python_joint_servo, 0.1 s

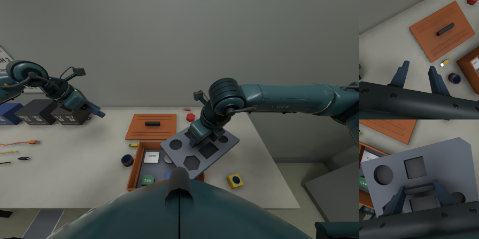R joints 87 36 -86 129 -101 87 57, 354 -72 146, 18 12 -98, 59 -81 1, 59. L joints 71 75 -65 106 -86 73 -16, 476 331 167, 30 -30 -91, -70 -71 1, 43. Torso joints 367. Base. Head 0 46. Camera 110 0 496, 70 0 -72, 0 -100 0
right.servo_j([1.527, 0.632, -1.500, 2.255, -1.758, 1.521, 0.986])
right.gripper.move(0.059)
left.servo_j([1.231, 1.307, -1.131, 1.844, -1.500, 1.280, -0.273])
left.gripper.move(0.043)
torso.move(0.367)
base.move(0.000, 0.000, 0.000)
head.move(-0.001, 0.801)

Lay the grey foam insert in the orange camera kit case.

right.servo_j([1.539, 0.464, -1.507, 2.251, -1.792, 1.599, 1.342])
right.gripper.move(0.048)
left.servo_j([1.231, 1.308, -1.131, 1.844, -1.500, 1.278, -0.274])
head.move(0.001, 0.798)
